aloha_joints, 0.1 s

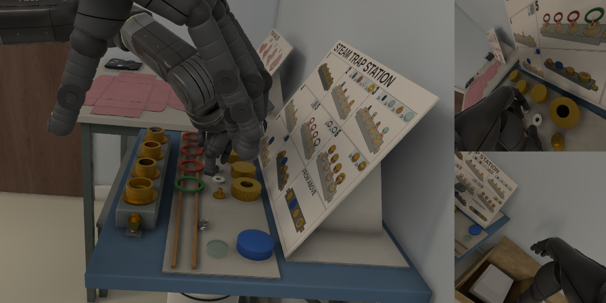R joints 106 60 -55 99 -101 104 -146, 472 -340 283, 0 0 -100, 100 0 0, 96, tips 15 -12 123, 21 106 124, 4 106 125, -13 107 122, -28 104 102. L joints 103 9 -104 71 71 -102 123, 585 92 29, 0 0 -100, -44 -90 0, 18, tips 17 -23 106, 17 -69 107, 6 -44 72, -10 -40 64, -22 -39 58. Torso joints 247. Base. Camera 478 -603 386, 15 90 -41, 99 -12 11
[1.803, 0.157, -1.813, 1.237, 1.248, -1.783, 2.144, 0.19, 0.017, -0.023, 0.106, 0.017, -0.069, 0.107, 0.006, -0.044, 0.072, -0.010, -0.040, 0.064, -0.022, -0.039, 0.058, 1.850, 1.054, -0.954, 1.732, -1.755, 1.819, -2.555, 1.00, 0.015, -0.012, 0.123, 0.021, 0.106, 0.124, 0.004, 0.106, 0.125, -0.013, 0.107, 0.122, -0.028, 0.104, 0.102, 0.247, 0.000, 0.000, 0.000]

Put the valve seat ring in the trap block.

[1.765, 0.150, -1.823, 1.226, 1.224, -1.760, 2.158, 0.20, 0.017, -0.023, 0.106, 0.017, -0.070, 0.108, 0.006, -0.044, 0.074, -0.010, -0.040, 0.066, -0.022, -0.039, 0.059, 1.850, 1.053, -0.955, 1.731, -1.755, 1.819, -2.555, 1.00, 0.015, -0.012, 0.123, 0.021, 0.106, 0.124, 0.004, 0.106, 0.125, -0.013, 0.107, 0.122, -0.028, 0.104, 0.102, 0.247, 0.000, 0.000, 0.000]
